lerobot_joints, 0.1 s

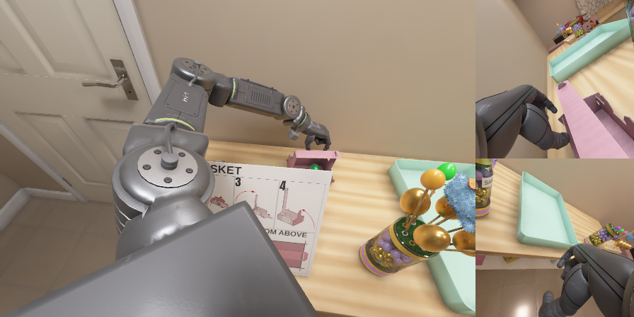R joints 92 67 -109 115 62 -49 43, 497 -260 151, -10 -3 -99, 96 28 -10, 28, tips 13 11 91, 13 68 92, 5 36 62, -9 33 56, -18 33 50. L joints 70 70 -97 82 129 -22 -45, 557 371 97, 13 -20 -97, -88 43 -20, 23, tips 13 -14 105, 13 -65 106, 5 -36 62, -9 -34 55, -18 -34 49. Torso joints 725. Base. Head 62 50. Camera 90 68 631, 30 57 -77, 88 -47 0
{"right_j1.pos": 91.8, "right_j2.pos": 67.3, "right_j3.pos": -108.8, "right_j4.pos": 114.5, "right_j5.pos": 61.9, "right_j6.pos": -48.8, "right_j7.pos": 42.6, "right_grip.pos": 35, "right_thumb_x.pos": 13.3, "right_thumb_y.pos": 11.3, "right_thumb_z.pos": 90.6, "right_index_x.pos": 12.9, "right_index_y.pos": 67.6, "right_index_z.pos": 91.6, "right_middle_x.pos": 5.1, "right_middle_y.pos": 36.1, "right_middle_z.pos": 61.9, "right_ring_x.pos": -8.7, "right_ring_y.pos": 33.4, "right_ring_z.pos": 55.6, "right_little_x.pos": -18.2, "right_little_y.pos": 33.2, "right_little_z.pos": 50.0, "left_j1.pos": 70.2, "left_j2.pos": 70.3, "left_j3.pos": -96.6, "left_j4.pos": 82.3, "left_j5.pos": 129.3, "left_j6.pos": -22.4, "left_j7.pos": -45.1, "left_grip.pos": 29, "left_thumb_x.pos": 12.6, "left_thumb_y.pos": -14.4, "left_thumb_z.pos": 104.7, "left_index_x.pos": 12.6, "left_index_y.pos": -64.5, "left_index_z.pos": 105.8, "left_middle_x.pos": 5.2, "left_middle_y.pos": -36.1, "left_middle_z.pos": 62.4, "left_ring_x.pos": -8.6, "left_ring_y.pos": -33.7, "left_ring_z.pos": 55.4, "left_little_x.pos": -18.3, "left_little_y.pos": -33.7, "left_little_z.pos": 49.3, "t1.pos": 725.3, "forward.pos": 0.0, "left.pos": 0.0, "turn_left.pos": 0.0, "pan.pos": 62.0, "tilt.pos": 49.9}

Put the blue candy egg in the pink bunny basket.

{"right_j1.pos": 91.8, "right_j2.pos": 67.3, "right_j3.pos": -108.8, "right_j4.pos": 114.7, "right_j5.pos": 61.8, "right_j6.pos": -48.9, "right_j7.pos": 42.7, "right_grip.pos": 35, "right_thumb_x.pos": 13.2, "right_thumb_y.pos": 11.2, "right_thumb_z.pos": 90.6, "right_index_x.pos": 13.3, "right_index_y.pos": 67.2, "right_index_z.pos": 91.5, "right_middle_x.pos": 5.1, "right_middle_y.pos": 36.1, "right_middle_z.pos": 62.0, "right_ring_x.pos": -8.1, "right_ring_y.pos": 33.6, "right_ring_z.pos": 55.8, "right_little_x.pos": -17.9, "right_little_y.pos": 33.0, "right_little_z.pos": 50.4, "left_j1.pos": 74.2, "left_j2.pos": 78.5, "left_j3.pos": -98.7, "left_j4.pos": 89.8, "left_j5.pos": 122.6, "left_j6.pos": -22.2, "left_j7.pos": -42.1, "left_grip.pos": 29, "left_thumb_x.pos": 12.7, "left_thumb_y.pos": -14.5, "left_thumb_z.pos": 104.7, "left_index_x.pos": 12.6, "left_index_y.pos": -64.5, "left_index_z.pos": 105.8, "left_middle_x.pos": 5.2, "left_middle_y.pos": -36.2, "left_middle_z.pos": 62.6, "left_ring_x.pos": -8.7, "left_ring_y.pos": -33.6, "left_ring_z.pos": 55.4, "left_little_x.pos": -18.1, "left_little_y.pos": -33.7, "left_little_z.pos": 49.3, "t1.pos": 725.2, "forward.pos": 0.0, "left.pos": 0.1, "turn_left.pos": 0.0, "pan.pos": 61.9, "tilt.pos": 49.9}
